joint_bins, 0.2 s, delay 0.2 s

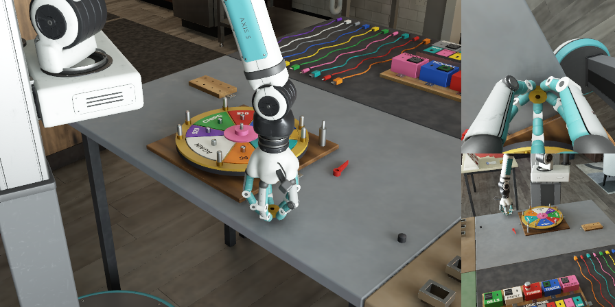R joints 45 40 122 -1 19 -155, 359 -298 23, -1 0 -100, -36 93 0, 25, tips 0 -20 146, 19 -6 146, 12 16 146, -12 16 146, -20 -7 146. Torso joints 733. Base. Camera -118 -1170 725, 35 79 -50, 91 -42 -2

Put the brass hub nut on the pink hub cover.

111 108 142 128 134 120 16 128 128 128 128 128 128 128 128 128 128 128 128 128 128 128 128 128 128 128
